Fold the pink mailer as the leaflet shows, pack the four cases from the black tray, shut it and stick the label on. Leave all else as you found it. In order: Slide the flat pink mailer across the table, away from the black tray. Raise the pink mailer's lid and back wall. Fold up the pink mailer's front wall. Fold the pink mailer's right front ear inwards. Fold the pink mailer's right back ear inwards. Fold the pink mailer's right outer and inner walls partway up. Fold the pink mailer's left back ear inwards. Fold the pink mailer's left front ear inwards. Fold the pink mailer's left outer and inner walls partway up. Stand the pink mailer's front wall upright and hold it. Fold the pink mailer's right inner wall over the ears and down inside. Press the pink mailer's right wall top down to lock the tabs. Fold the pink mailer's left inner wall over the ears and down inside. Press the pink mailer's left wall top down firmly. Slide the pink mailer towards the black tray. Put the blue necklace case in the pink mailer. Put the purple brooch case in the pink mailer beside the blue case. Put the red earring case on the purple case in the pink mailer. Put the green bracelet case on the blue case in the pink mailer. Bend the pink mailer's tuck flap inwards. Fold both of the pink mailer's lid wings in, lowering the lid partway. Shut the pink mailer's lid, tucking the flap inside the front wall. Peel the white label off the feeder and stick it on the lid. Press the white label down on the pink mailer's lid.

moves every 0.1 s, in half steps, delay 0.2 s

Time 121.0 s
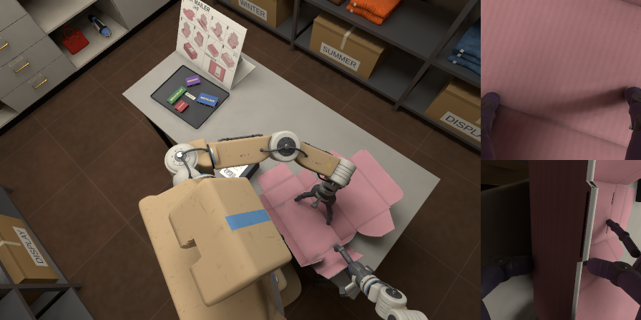C566 R558761273466574559463432564047t500469628i500532631e574688181 L545778315476593471424500565126t500575646i500427647e512689344

R473512544476500485500t500494506
R497494501 Li500514505
R524478454495500497500t500494504 L492512498
R543464421 L492496498
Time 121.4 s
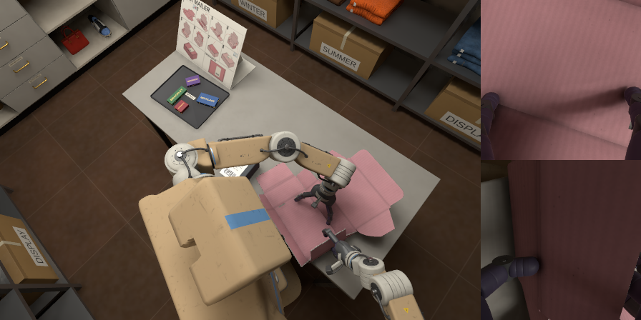C566 R552761284474585545457448574044t500472628i500532631e578684201 L545778316475593471424500565126t500575646i500426647e512689343

R549454413 L492474498
R543448421496500498500t500501499e481460427 L488450505t500493502
R535446432493500496500 L485434512t500506498i500495498
R517464462 L487454511t500510497i500489496
